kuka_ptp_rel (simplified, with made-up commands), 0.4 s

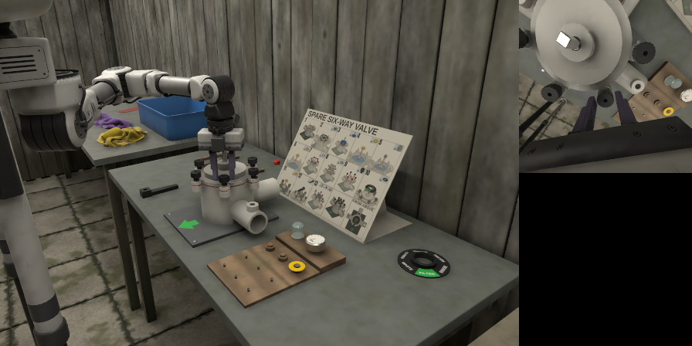R joints -52 94 86 130 84 90 60, 597 -86 929, 0 0 -100, 67 -74 0, 34. Torso joints 636. Base. Camera 50 -892 1310, 60 72 -37, 76 -65 -3

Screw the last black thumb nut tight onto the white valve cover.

PTP_REL {A1 -0.10, A2 2.26, A3 0.84, A4 -0.05, A5 -1.15, A6 -2.00, A7 -47.63}
SET_torso({t1 -0.9})
